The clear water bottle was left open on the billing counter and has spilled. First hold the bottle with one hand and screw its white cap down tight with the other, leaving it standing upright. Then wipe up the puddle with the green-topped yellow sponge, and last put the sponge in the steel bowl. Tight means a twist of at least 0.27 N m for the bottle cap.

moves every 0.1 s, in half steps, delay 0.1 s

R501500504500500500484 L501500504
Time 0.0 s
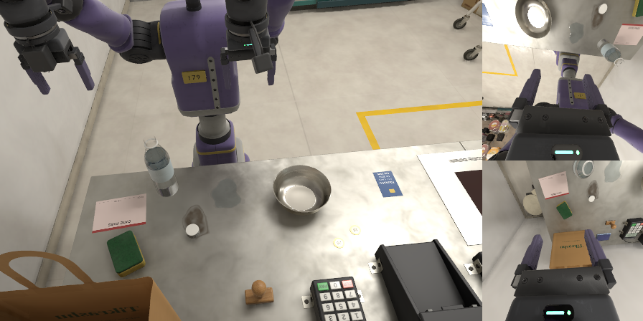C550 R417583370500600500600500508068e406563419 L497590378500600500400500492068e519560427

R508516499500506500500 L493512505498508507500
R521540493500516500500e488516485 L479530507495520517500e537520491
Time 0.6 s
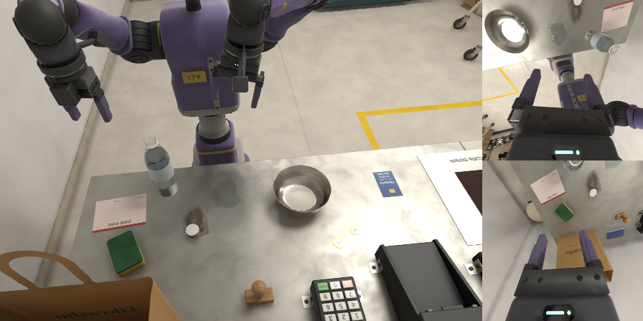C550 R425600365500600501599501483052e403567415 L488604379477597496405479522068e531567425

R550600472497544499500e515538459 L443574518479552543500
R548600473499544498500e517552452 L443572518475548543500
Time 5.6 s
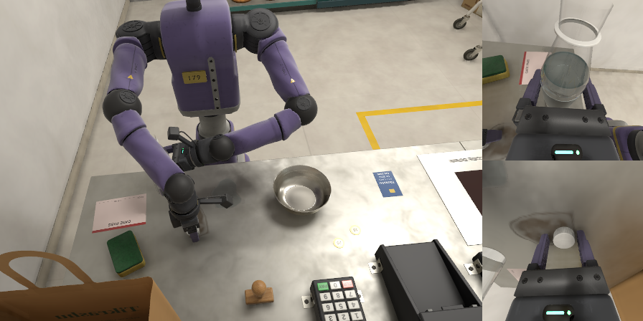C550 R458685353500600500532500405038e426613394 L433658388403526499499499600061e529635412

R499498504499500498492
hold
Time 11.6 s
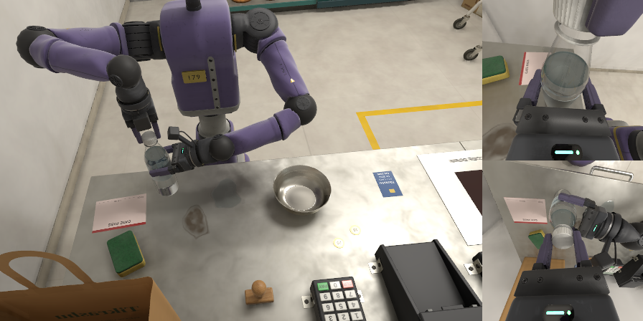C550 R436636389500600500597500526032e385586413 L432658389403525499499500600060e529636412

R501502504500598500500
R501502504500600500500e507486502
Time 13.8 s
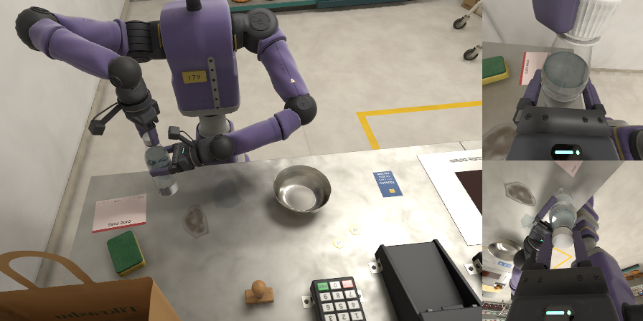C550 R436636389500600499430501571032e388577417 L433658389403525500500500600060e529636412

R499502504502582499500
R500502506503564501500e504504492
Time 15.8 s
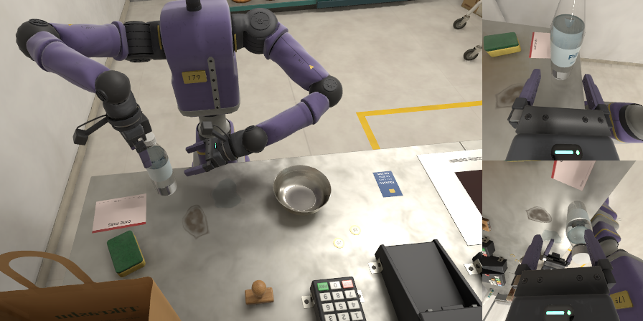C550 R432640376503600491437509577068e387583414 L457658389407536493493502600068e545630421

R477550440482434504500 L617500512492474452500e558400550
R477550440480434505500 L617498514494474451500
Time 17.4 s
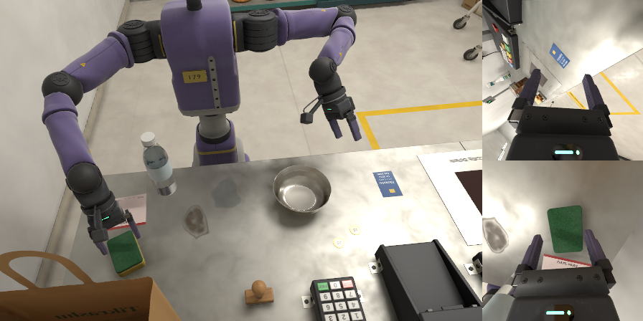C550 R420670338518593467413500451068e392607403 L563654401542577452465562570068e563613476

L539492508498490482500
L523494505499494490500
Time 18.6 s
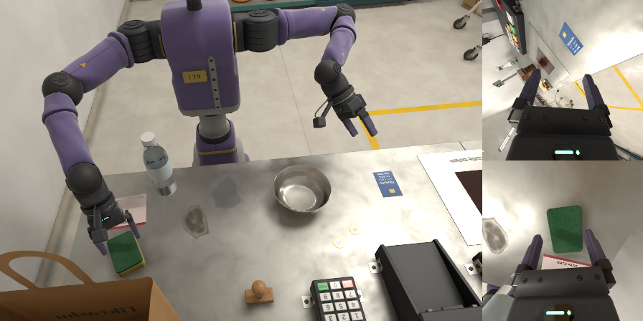C550 R420670338518593467413500451068e392607403 L571653402553571453469567567068e562612478

hold
R496510501
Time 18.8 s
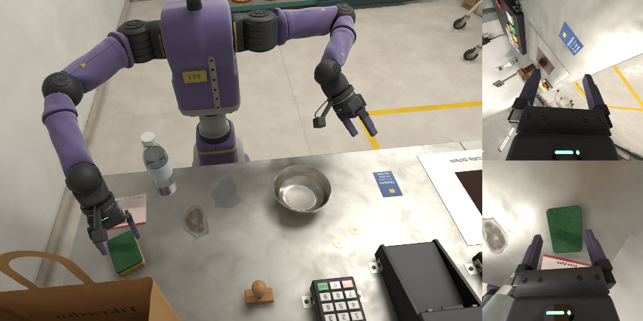C550 R420670338518593467413500451068e391607403 L571653402553571453469567567068e562612478

R494524500
R494532500
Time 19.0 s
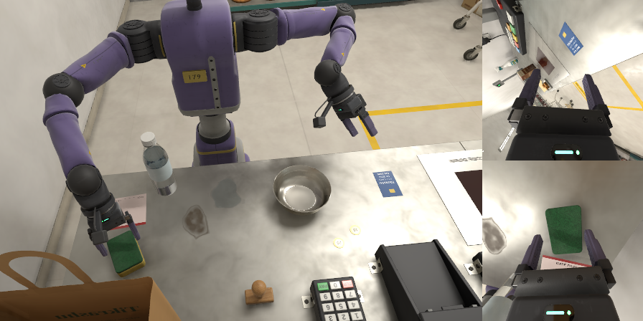C550 R419672337518593467413500451068e392608403 L571653402553571453469568567068e562612478

R496534501
R499532503
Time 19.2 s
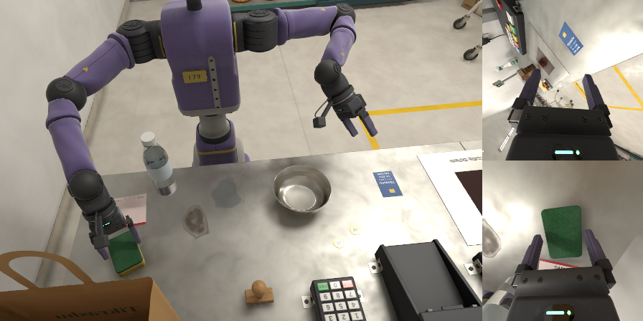C550 R419676337519593467413500451068e393610403 L571653402553571453469567567068e562612478

R499526503
R499520503
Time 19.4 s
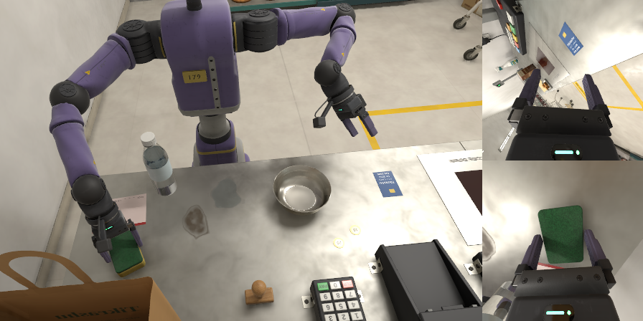C550 R419680337518593467413500451068e394612402 L571653402553571453469567567068e562612478

R499516504
hold
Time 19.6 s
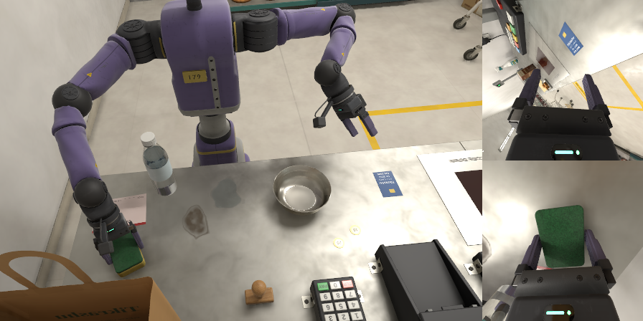C550 R419682337518593467413500451068e394614402 L571653402553571453469567567068e562612478

hold
hold
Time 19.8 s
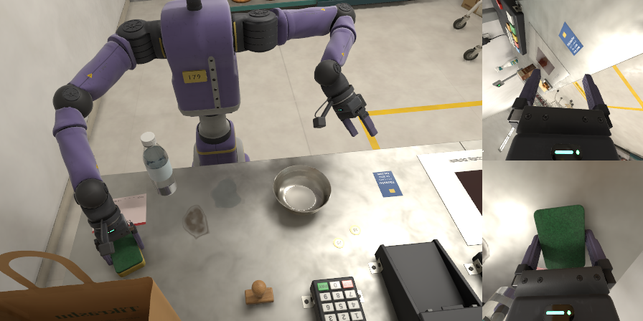C550 R419683337518593467413500451068e395615402 L571653402553571453469567567068e562612478

R499498503500500500497
R499498503500500500496
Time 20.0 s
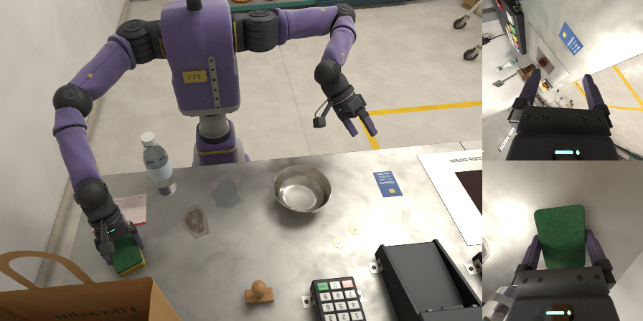C550 R419683337518593467413500451068e395615402 L571653402553571453469567567068e562612478

L499498503
R499498504500500500497
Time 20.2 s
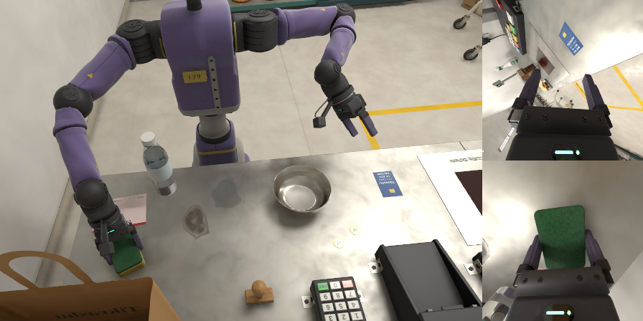C550 R419683337518593467413500451064e395615402 L571653402553571453469567567068e562612478

hold
R499500504500500500497
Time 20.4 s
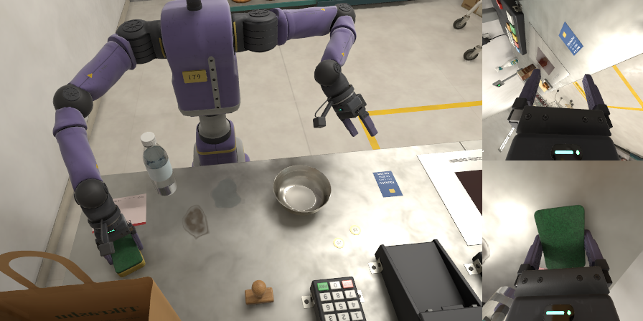C550 R419683337518593467413500451062e395615402 L571653402553571453469567567068e562612478

hold
R499498503500500500497
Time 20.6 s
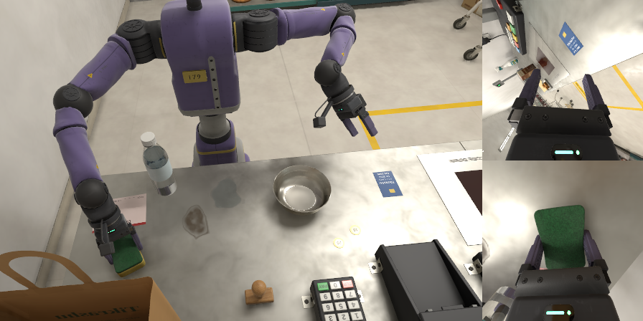C550 R419683337518593467413500451060e395615402 L571653402553571453469567567068e562612478

hold
R499498504500500500497
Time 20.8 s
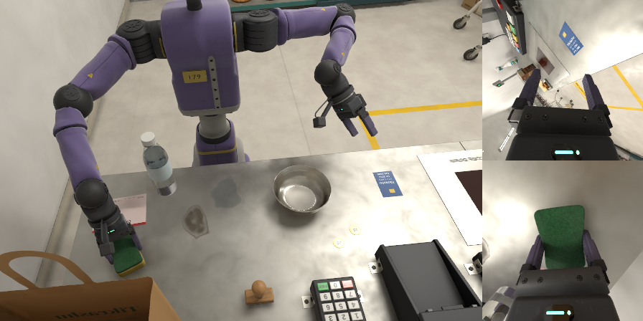C550 R419683337518593467413500451058e395615402 L571653402553571453469567567068e562612478

hold
R499500503500500500497
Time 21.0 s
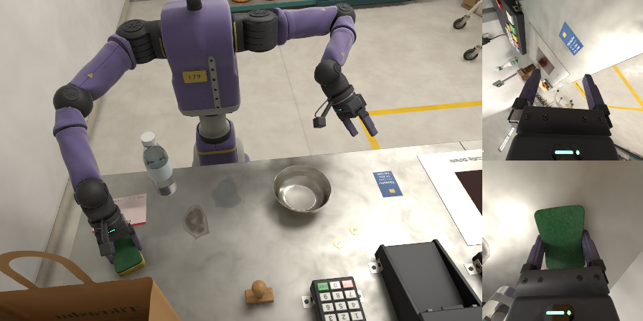C550 R419682337518593467413500451056e395615402 L571653402553571453469567567068e562612478

hold
R499498504500500500497
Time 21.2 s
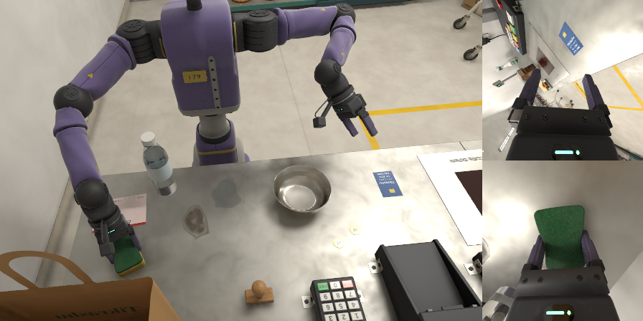C550 R419683337518593467413500451054e395615402 L571653402553571453469567567068e562612478

R499488504
R499468504
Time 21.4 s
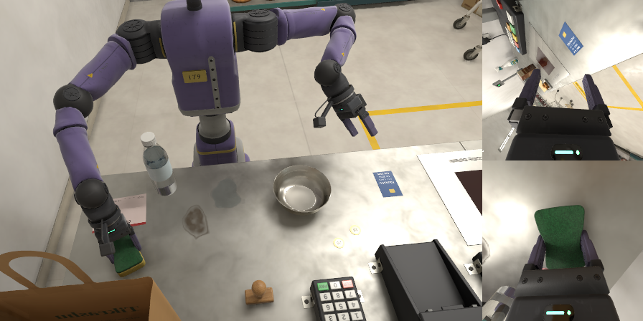C550 R419682337518593468413500451052e395615402 L571653402553571453469567567068e562612478

R524454508497502499497
R566452519500506500500
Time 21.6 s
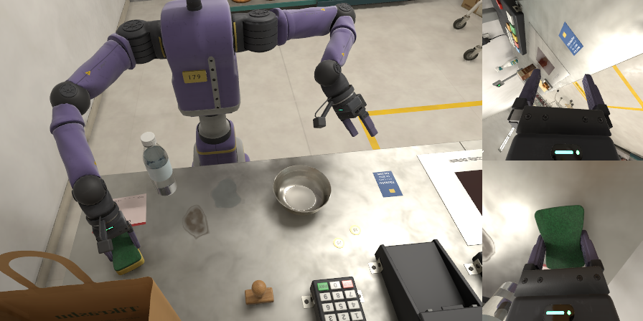C550 R420678337518593467413500452051e394613402 L571653402553571453469567567068e562612478

R596454526500510500500
R607456528500512500500
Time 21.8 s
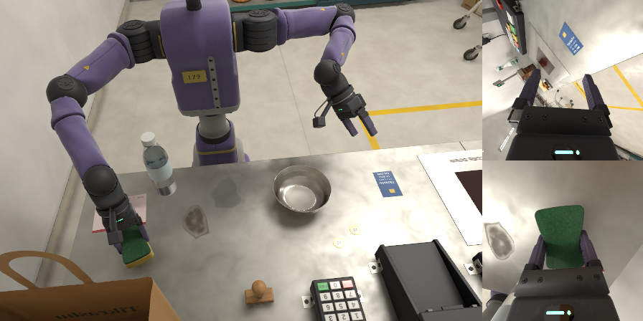C550 R429673339517593467411500454051e394608401 L571653402553571453469568567068e562612478

R609460527502512499500
R607460528502512499500e567464479
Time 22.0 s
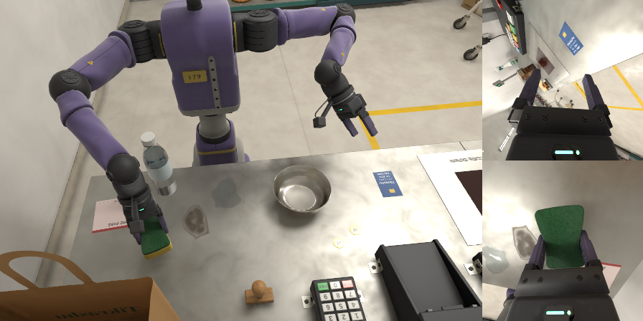C550 R441668342515593466409500459051e398604399 L571653402553571453469568567068e562612478

R607464533500512500500
R604470538500512500500
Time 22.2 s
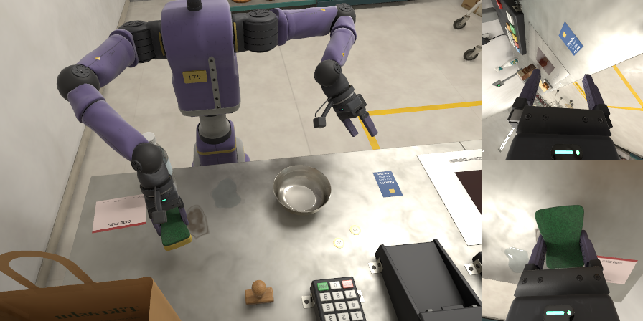C550 R453664345513593465407499463051e406599397 L571653402553571454469567567068e562612478

R601484547501514497500
R596504562499514498500
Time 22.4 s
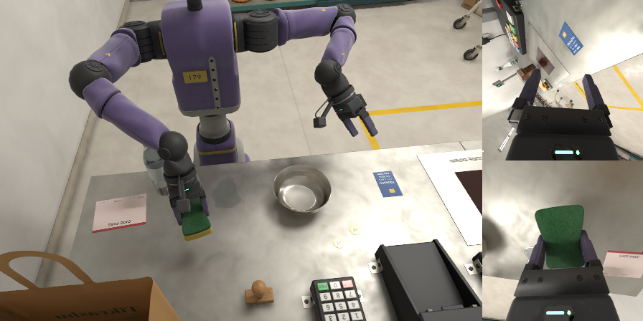C550 R465661350511593465405499468051e414596396 L571653402553571454469567567068e562613478

R581526573500514500500
R564544581499514498500
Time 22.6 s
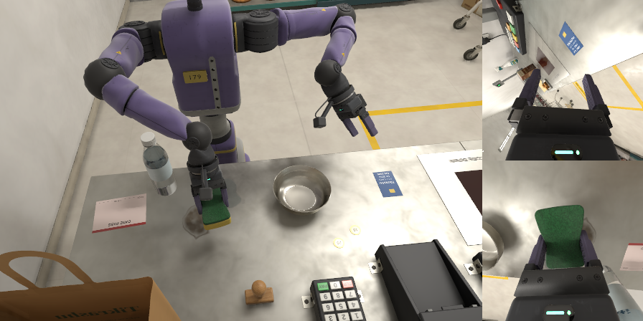C550 R476663357509593464404499473051e422595395 L571653402553571453469567567068e562613478

R547554581499512498500
R534554573501510497500
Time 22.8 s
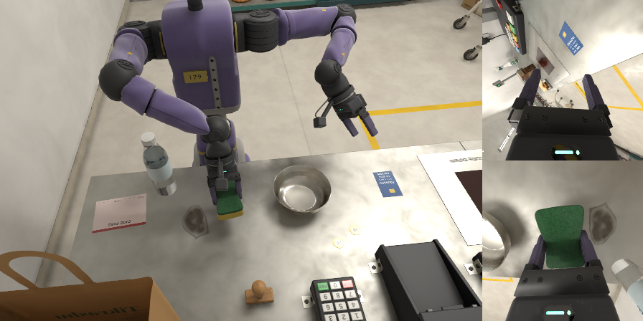C550 R482669366508592463402499478051e429596395 L571653402553571453469567567068e562613478

R525544559502508499500
R517532543500504500500e535518505
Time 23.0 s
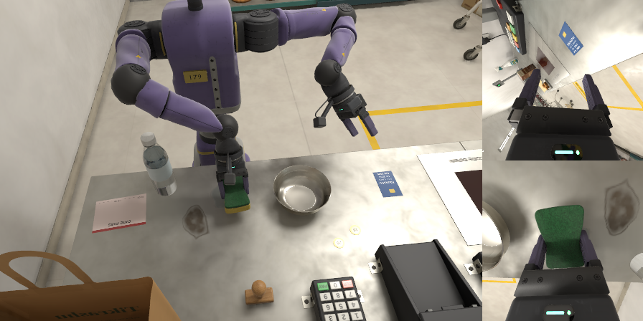C550 R486675374507593463402500481051e434599395 L571653402553571453469567567068e562613478

R511522530499502498500
R505512520502502499500
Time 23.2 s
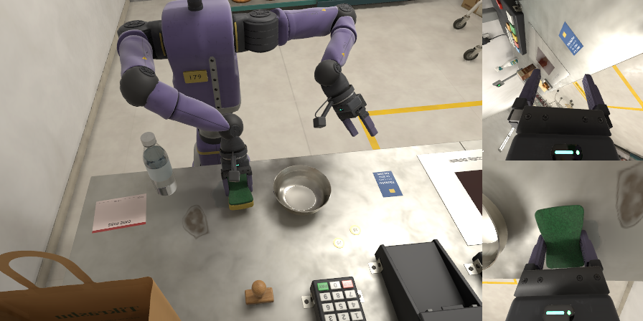C550 R488678377506592462401500483051e438601396 L571653402553571453469567567068e562613478

R500504511
hold
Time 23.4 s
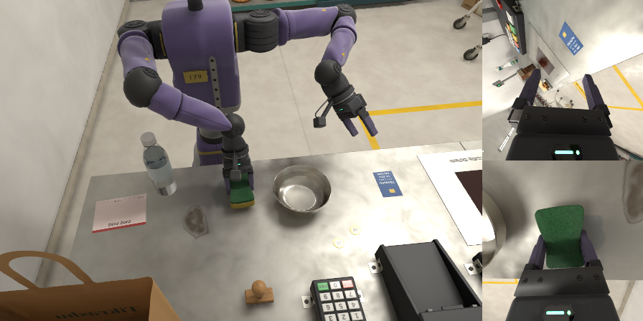C550 R488679379506593463401500484051e440602396 L571653402553571453469567567068e562613478

hold
hold
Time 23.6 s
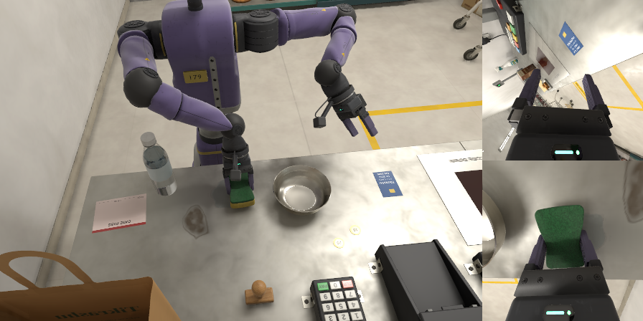C550 R488679379506593463401500484051e440602396 L571653402553571453469567567068e562613478

hold
hold
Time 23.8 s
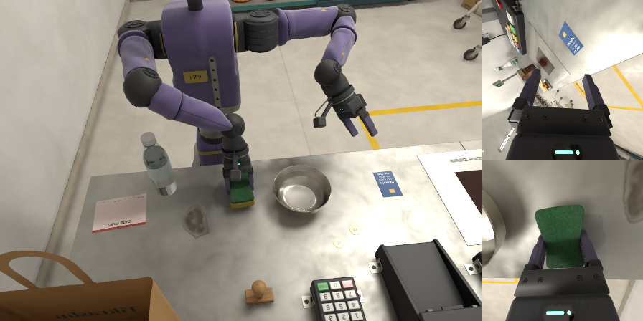C550 R488679379506593463401500484051e440602396 L571653402553571453469567567068e562613478

R496500501
hold
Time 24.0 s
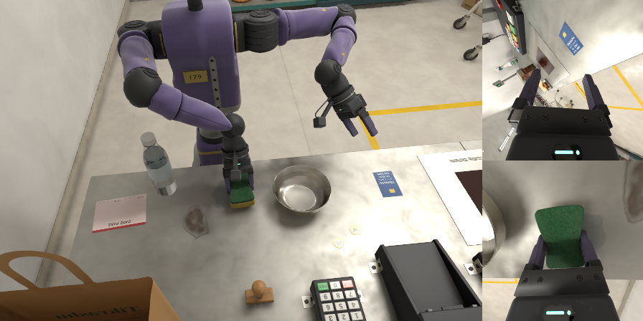C550 R488679379506593463401500484051e440602396 L571653402553571453469567567068e562613478

hold
hold
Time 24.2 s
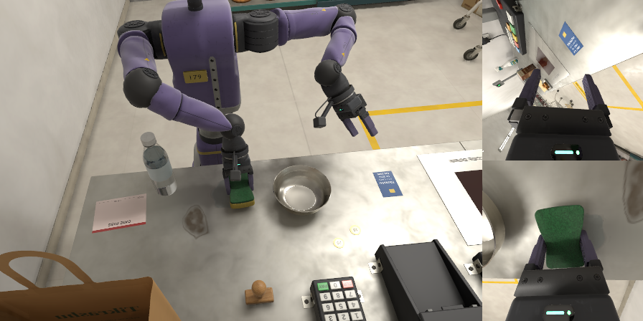C550 R488679379506593463401500484051e440602396 L571653402553571453469567567068e562613478

R494504502
R489512500
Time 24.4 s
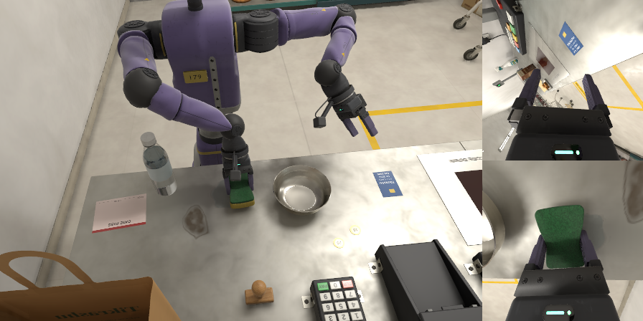C550 R488679379506593463401500484051e440602396 L571653402553571453469567567068e562613478

R478516499
R468516499498502501500
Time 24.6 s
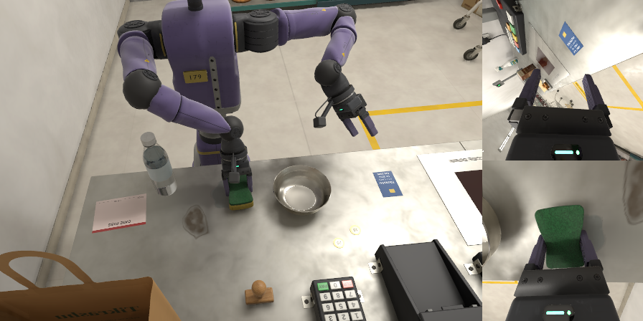C550 R487681379506593463401500484051e439603396 L571653402553571453469567567068e562613478

R458510496
R449504494500500500500
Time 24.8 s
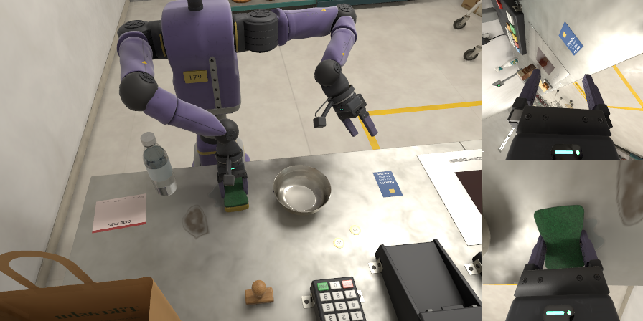C550 R483683378506593463401500484051e437604395 L571653402553571453469567567068e562613478

R445502494e447508493
R446500498e443516495
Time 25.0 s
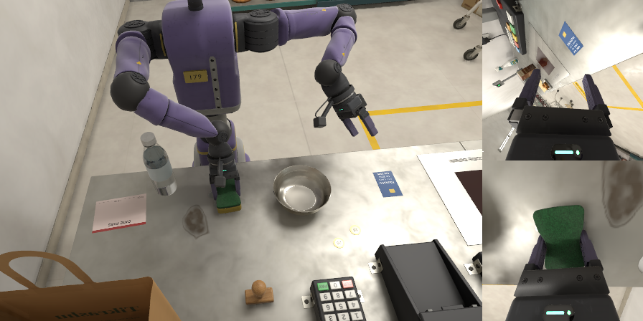C550 R478683377506593463401500484051e433603394 L571653402553571453469568567068e562613478

R456500513e451520498
R470502530e470514500
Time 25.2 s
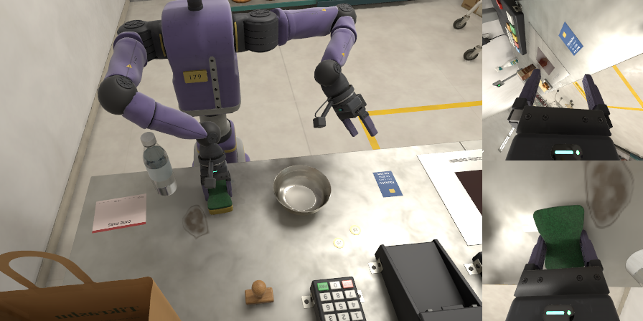C550 R472683377506593463401500484051e426605394 L571653402553571453469567567068e562613478

R490502539e500508500
R510502541e521504499
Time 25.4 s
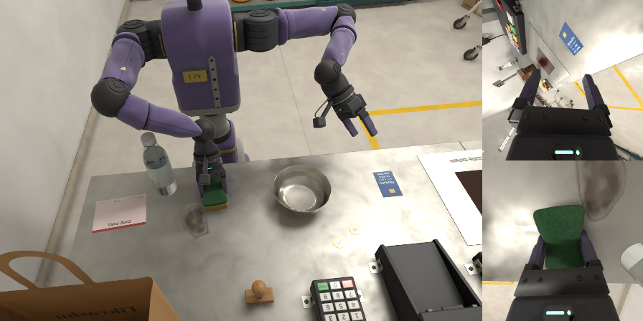C550 R470683381506593463401500484051e422606394 L571653402553571453469567567068e562612478

R530500530
R543500519
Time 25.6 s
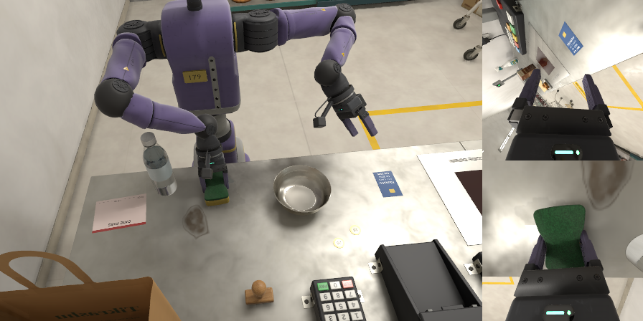C550 R472683385506592462401500484051e424607394 L571653402553571453469567567068e562613478

R549500513
R548498511
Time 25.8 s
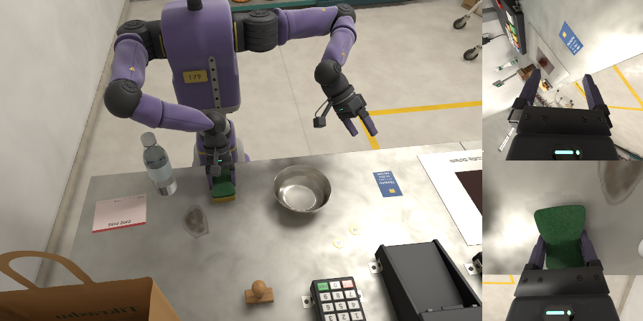C550 R477683386505593463401499484051e428608394 L571653402553571453469567567068e562613478

R539492510
R530484507
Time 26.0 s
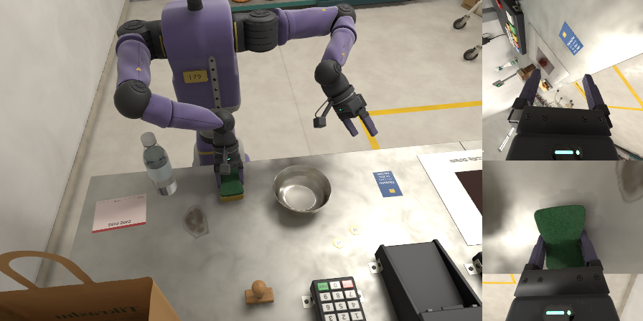C550 R483683387505593463401499484051e433609394 L571653402553571454469567567068e562613478

R517480505
R505482502
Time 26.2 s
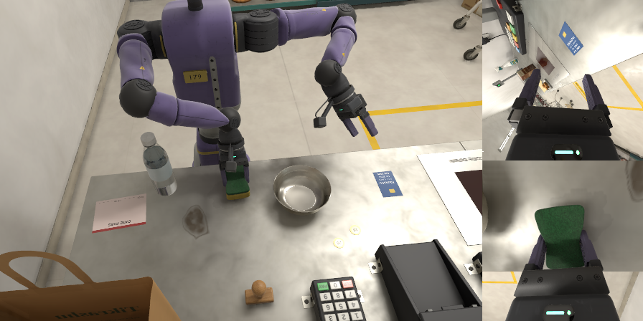C550 R486681387505593463401499484051e436608395 L571653402553571453469567567068e562613478

hold
hold
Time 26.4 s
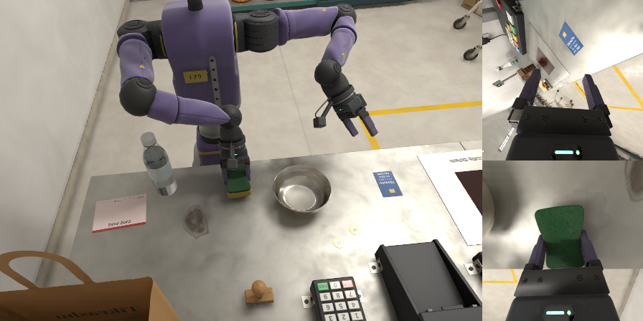C550 R486679388506593463401500484051e436607395 L571653402553571453469568567068e562613478

hold
R503472501499498498500
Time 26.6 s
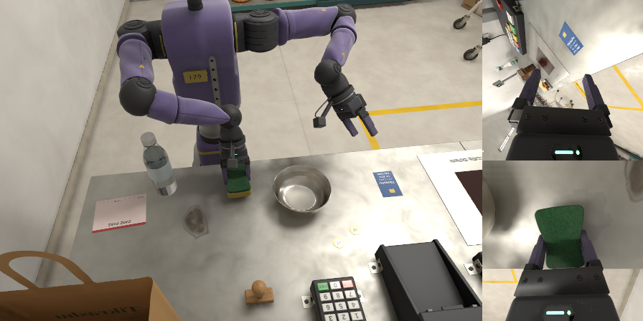C550 R486679387506593463401500484051e436607395 L571653402553571453469568567068e562612478

R512446498499492498500
R547438488499470496500
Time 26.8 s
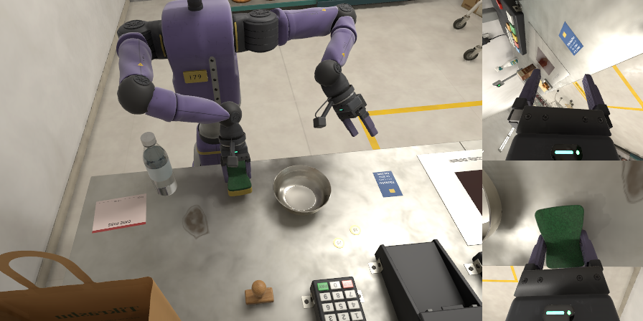C550 R487675387507593463402500483051e436606395 L571653402553571453469567567068e562613478

R583438477497448492500e529472509
R606450471495440491500
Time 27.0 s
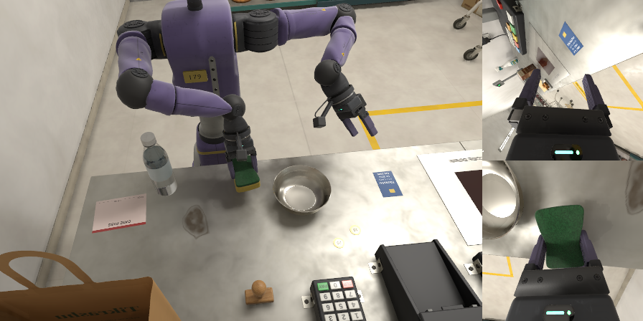C550 R494668385514592464405502468051e436602395 L571653402553571453469568567068e562612478

R614464469492438490500
R604478470492444488500
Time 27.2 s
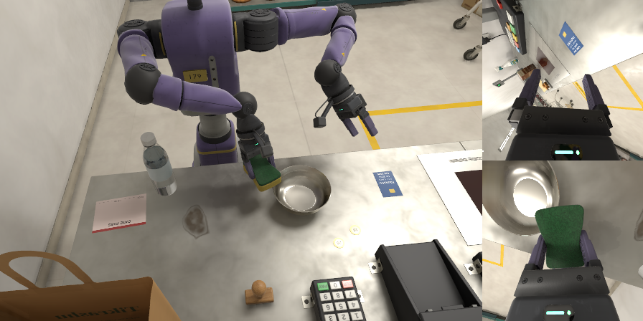C550 R507664382524591467415504447051e441600397 L571653402553571453469568567068e562612478

R589486475492454490500
R566490483493464492500
